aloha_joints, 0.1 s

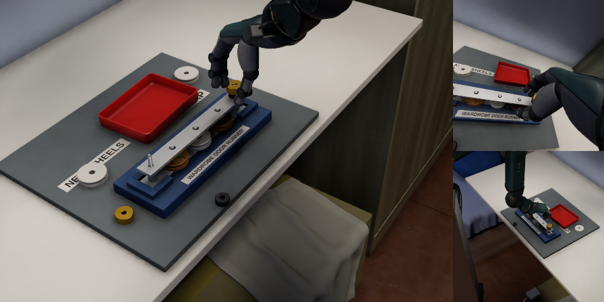R joints 68 67 118 -47 24, 259 -423 118, 27 -2 -96, 5 -100 3, 39, tips 15 20 124, 23 74 125, 6 74 125. Torso joints 937. Base. Camera 600 249 639, -34 -68 -65, -88 47 -3
[1.191, 1.173, 2.064, -0.817, 0.423, 0.40, 0.015, 0.020, 0.124, 0.023, 0.074, 0.125, 0.006, 0.074, 0.125, 0.937, 0.000, 0.000, 0.000]

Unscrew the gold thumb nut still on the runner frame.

[1.267, 1.192, 2.010, -0.807, 0.509, 0.40, 0.015, 0.020, 0.124, 0.023, 0.074, 0.125, 0.006, 0.074, 0.125, 0.937, 0.000, 0.000, 0.000]
